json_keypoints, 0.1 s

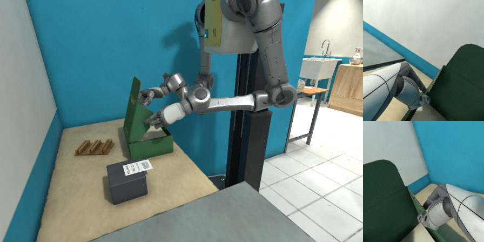R 480 3 172, 57 58 -58, 73 -69 2, 0, tips 17 43 133, 17 65 137, 7 48 68, -11 47 60. L 441 173 169, 73 -49 -47, -56 -83 -1, 3, tips 16 -35 135, 17 -61 137, 7 -48 67, -12 -47 60. Base. Camera 454 915 467, -18 -91 -38, -98 21 -2
{"right": {"points": [412.2, -67.0, 242.5, 472.8, 9.7, 172.3, 487.3, -4.0, 172.7], "thumb": [17.4, 42.8, 133.0], "index": [17.1, 65.2, 136.7], "middle": [7.1, 48.3, 68.1], "ring": [-10.8, 46.9, 60.0]}, "left": {"points": [353.4, 232.7, 225.3, 434.6, 164.0, 168.7, 447.6, 183.0, 169.0], "thumb": [15.9, -35.4, 135.3], "index": [17.0, -60.6, 136.9], "middle": [7.1, -48.4, 67.3], "ring": [-11.5, -46.6, 60.4]}, "base": [0.0, 0.0, 0.000]}

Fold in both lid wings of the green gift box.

{"right": {"points": [415.3, -62.7, 238.3, 472.5, 16.3, 167.7, 487.4, 3.0, 167.7], "thumb": [18.3, 54.5, 129.2], "index": [20.3, 44.3, 129.6], "middle": [7.1, 48.3, 67.9], "ring": [-10.8, 47.0, 60.1]}, "left": {"points": [357.5, 230.5, 221.5, 437.5, 160.4, 165.1, 449.2, 176.6, 165.0], "thumb": [17.6, -54.8, 129.4], "index": [20.9, -41.7, 129.6], "middle": [7.1, -48.5, 67.2], "ring": [-11.5, -46.7, 60.4]}}
